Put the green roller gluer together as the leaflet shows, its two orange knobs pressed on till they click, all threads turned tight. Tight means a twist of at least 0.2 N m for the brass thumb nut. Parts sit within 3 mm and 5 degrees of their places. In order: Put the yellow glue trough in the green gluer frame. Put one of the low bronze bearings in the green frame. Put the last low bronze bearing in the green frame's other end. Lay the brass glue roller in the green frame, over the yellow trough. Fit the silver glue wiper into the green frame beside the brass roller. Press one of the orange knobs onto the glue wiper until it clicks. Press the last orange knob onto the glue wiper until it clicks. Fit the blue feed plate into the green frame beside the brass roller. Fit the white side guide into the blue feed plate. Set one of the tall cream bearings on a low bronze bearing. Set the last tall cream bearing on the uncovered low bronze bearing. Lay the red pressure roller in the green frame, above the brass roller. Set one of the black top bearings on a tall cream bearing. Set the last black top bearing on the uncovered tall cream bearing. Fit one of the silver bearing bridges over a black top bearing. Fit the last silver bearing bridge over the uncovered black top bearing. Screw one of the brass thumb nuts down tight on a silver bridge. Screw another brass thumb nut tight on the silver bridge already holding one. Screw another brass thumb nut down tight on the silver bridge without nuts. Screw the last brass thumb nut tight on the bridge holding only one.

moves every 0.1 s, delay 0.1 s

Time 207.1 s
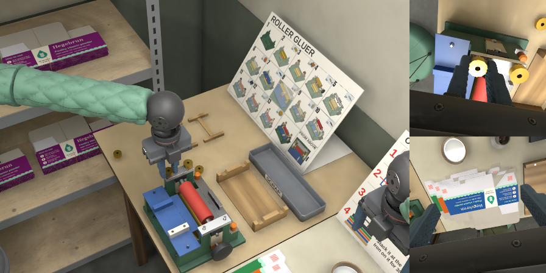C547 R583708369500600500549500413110e598668244 L479749449500600500592500539023e354689464

L499498498500559500500
L499498498500558500500
L499498498500558500500
L499498498500557500500e505500503
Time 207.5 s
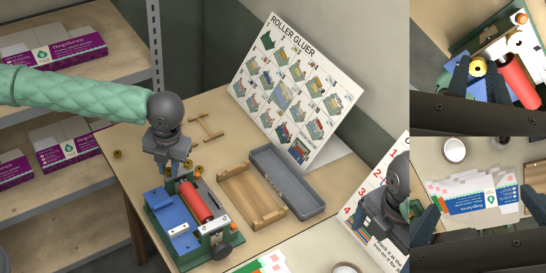C547 R583709369500600500549500413110e598668244 L479749449500600500590500457023e354690464

L499498498500557500500
L499498498500558500500
L499498499500559500500
L499498499500557500500
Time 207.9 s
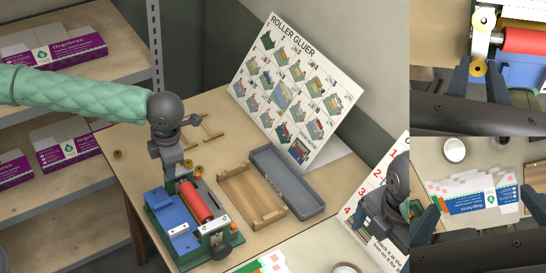C547 R583709369500600500549500413110e598668244 L479749449500600500528500404023e354689464

L499498499500558500500
L499498499500558500500
L499498499500558500500
L499498499500558500500
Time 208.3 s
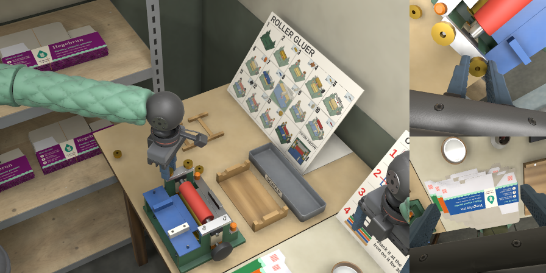C547 R583708369500600500549500413110e598668244 L479749448500600500448500415023e354689464

L499498499500558500500
L499498499500557500500
Re499503506 L499498499500557500500e506499502
L499498499500557500500
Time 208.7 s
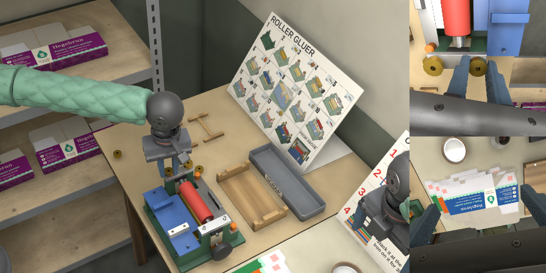C547 R583708369500600500549500413110e598668244 L479749448500600500402500482023e354690464

L499498499500563500500
L499498499500564500500
L499498499500560500500
L499498499500558500500
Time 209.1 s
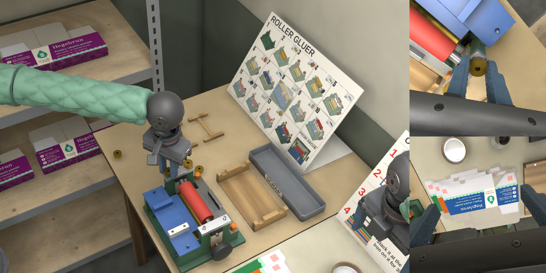C547 R583709369500600500549500413110e598668244 L479749448500600500420500560023e354689464

L499498499500555500510
L499498499500535500508
L499498499500513500500
hold
